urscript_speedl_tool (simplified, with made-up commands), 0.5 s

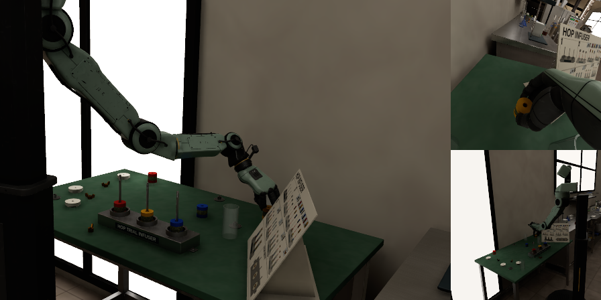R 182 570 1590, 24 95 19, 62 0 -79, 34, tips 20 28 149, 31 81 150, 8 81 150, -13 49 69. Base. Camera 660, 1 23 97, 100 -5 0

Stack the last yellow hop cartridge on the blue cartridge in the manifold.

speedl(in_tool([0.008, -0.002, -0.047, 0.06, 0.00, -0.18]), a=5)
rq_move(213)
set_thumb([0.000, 0.000, 0.000])
set_index([0.000, 0.000, 0.000])
set_middle([0.000, 0.000, 0.000])
set_ring([0.000, 0.004, -0.001])
set_base([0.000, 0.000, 0.000])
